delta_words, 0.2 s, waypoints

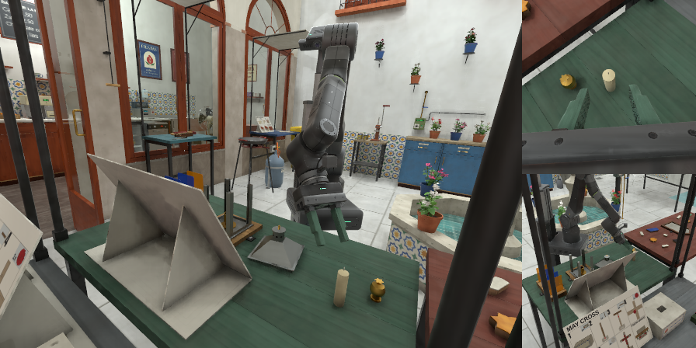R 165 263 463, 23 75 -62, -94 0 -35, 50. Camera 1192, 1 26 97, 100 -4 0

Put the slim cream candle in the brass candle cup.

R right 3 down 10 near 8
